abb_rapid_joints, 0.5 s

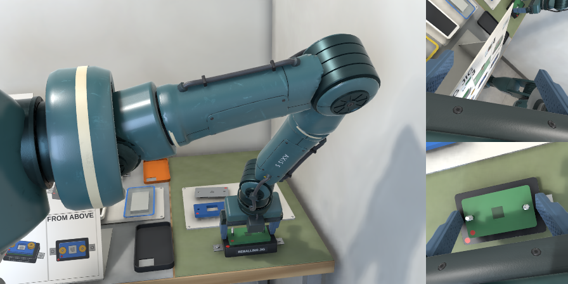R joints 31 107 -82 120 -150 17 67, 308 -490 890, 51 -4 -86, -8 -100 0, 98. L joints 73 33 -45 102 -72 87 5, 426 35 1212, -10 -73 -68, -87 -26 41, 110. Torso joints 464. Base. Camera -497 -271 1435, 91 -17 -37, -20 -98 -4
T_ROB_R: MoveAbsJ [31.5,106.6,-81.8,119.8,-149.6,17.4,66.7], vmax, fine, tool0;
T_ROB_R: g_MoveTo 98.2;
T_ROB_L: MoveAbsJ [73.2,32.9,-45.0,101.8,-72.0,87.1,4.7], vmax, fine, tool0;
T_ROB_L: g_MoveTo 110.0;
Set_torso [463.6];
Set_base [0.0,0.0,0.0];

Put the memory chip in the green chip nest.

T_ROB_R: MoveAbsJ [29.8,108.5,-79.3,121.1,-146.5,17.3,64.7], vmax, fine, tool0;
T_ROB_R: g_MoveTo 105.3;
T_ROB_L: MoveAbsJ [73.1,33.0,-45.0,101.8,-71.9,87.1,4.7], vmax, fine, tool0;
